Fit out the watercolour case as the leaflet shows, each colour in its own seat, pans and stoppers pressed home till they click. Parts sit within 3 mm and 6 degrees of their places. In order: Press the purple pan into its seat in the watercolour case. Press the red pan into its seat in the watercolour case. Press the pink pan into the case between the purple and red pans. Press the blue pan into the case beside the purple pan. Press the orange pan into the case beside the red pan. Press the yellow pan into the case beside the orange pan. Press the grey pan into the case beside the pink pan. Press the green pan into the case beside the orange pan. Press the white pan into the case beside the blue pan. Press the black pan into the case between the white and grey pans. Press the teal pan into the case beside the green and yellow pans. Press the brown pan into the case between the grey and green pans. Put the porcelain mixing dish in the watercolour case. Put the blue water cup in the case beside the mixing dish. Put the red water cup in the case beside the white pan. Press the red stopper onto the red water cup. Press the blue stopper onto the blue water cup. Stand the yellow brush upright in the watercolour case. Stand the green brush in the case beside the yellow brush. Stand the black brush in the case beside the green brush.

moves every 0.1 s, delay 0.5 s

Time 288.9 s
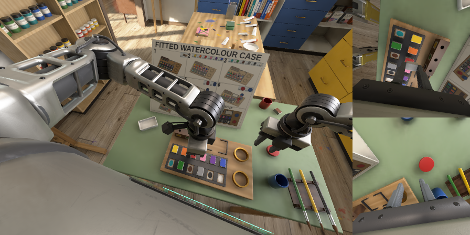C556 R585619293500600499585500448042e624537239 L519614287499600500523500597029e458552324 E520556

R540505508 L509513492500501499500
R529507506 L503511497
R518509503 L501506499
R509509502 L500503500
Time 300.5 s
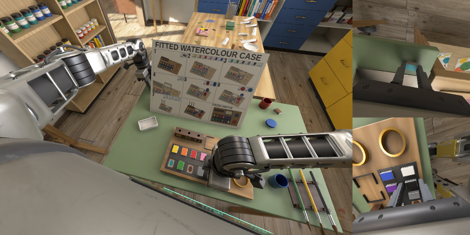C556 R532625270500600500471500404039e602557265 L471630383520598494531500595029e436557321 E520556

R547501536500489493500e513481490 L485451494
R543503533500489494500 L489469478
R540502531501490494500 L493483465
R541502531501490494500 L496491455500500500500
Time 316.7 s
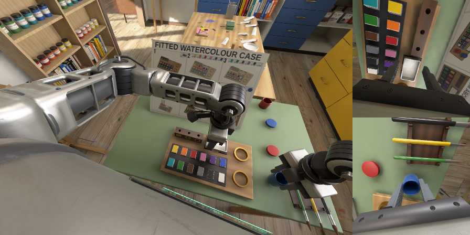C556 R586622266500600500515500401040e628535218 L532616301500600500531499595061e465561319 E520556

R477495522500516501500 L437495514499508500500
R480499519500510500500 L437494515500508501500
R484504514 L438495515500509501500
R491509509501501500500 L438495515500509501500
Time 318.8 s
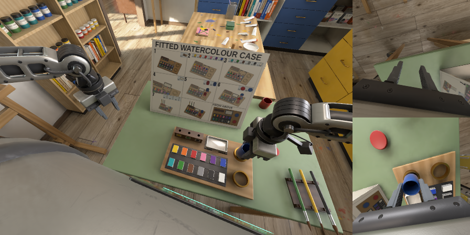C556 R563617288500600500467500406040e619536250 L440607323500600500565500576044e382533283 E520556

hold
R500502500
R500503500
R500503500
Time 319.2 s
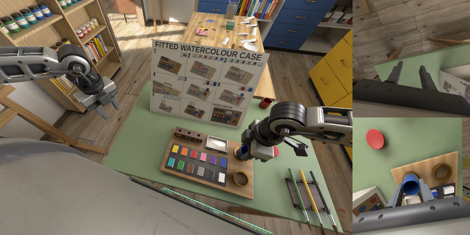C556 R563621288500600500467500406040e618538251 L440607323500600500565500576044e382533283 E520556

R500502500500501500513
hold
R500501500500500500500
hold
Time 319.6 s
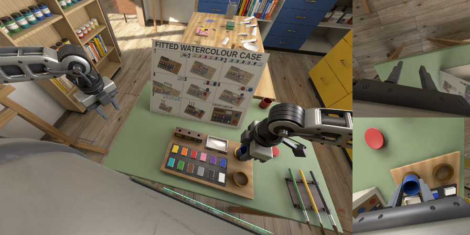C556 R563622288500600500467500406040e618539251 L440607323500600500565500576044e382533283 E520556

hold
hold
R500498500
R501488500
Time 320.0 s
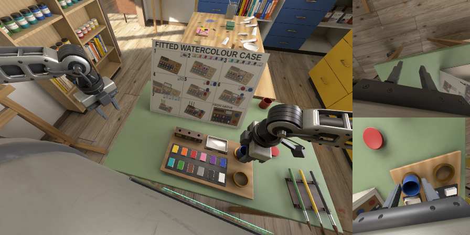C556 R563622288500600500467500406053e618539251 L440607323500600500565500576044e382533283 E520556

R501475501500499500500
R505464507500494499500e504476497
R511461515500487498503
R522472529501478496500
R532487542502472495500
R537499549502469495500
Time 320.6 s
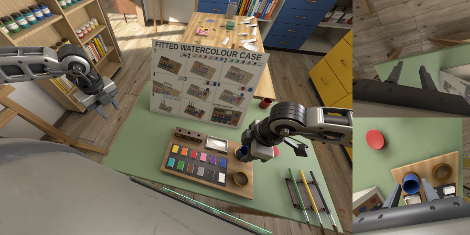C556 R563619288500600500467500406053e619538251 L440607323500600500565500576044e382533283 E520556

R537506550501468495500
R537510550502467494500
R537510550502467494500
R537510550502468494500
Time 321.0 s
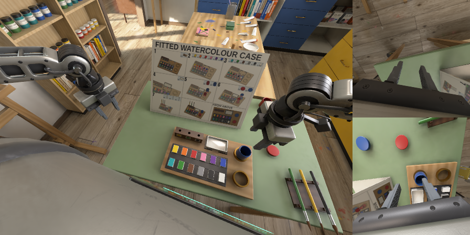C556 R570605297504600502490502400056e619529250 L440607323500600500565500576044e382533283 E520556

R536510550502468494500
R533509545502471495500
R529508540502476496500
R525509534502483497500
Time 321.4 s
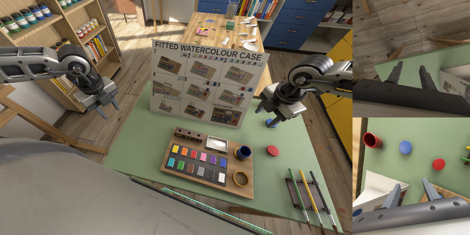C556 R586608318509599507537503407056e617530255 L440607323500600500565500576044e382533283 E520556

R520511529502490498500
R513512520
R507512511501499499500
R503509505
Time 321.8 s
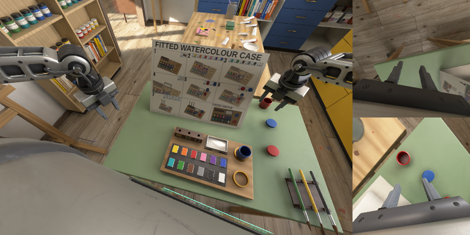C556 R601611338512598513573501431056e610534262 L440607323500600500565500576044e382533283 E520556

R501505502
hold
R500501500
hold
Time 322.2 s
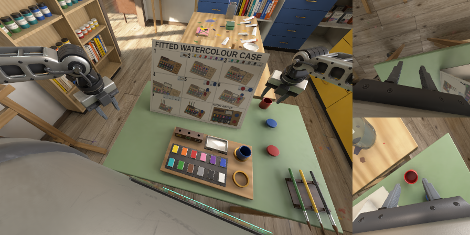C556 R609616348512598516581500441056e603540270 L440607323500600500565500576044e382533283 E520556

hold
hold
R501508500
R502515501
R502517502
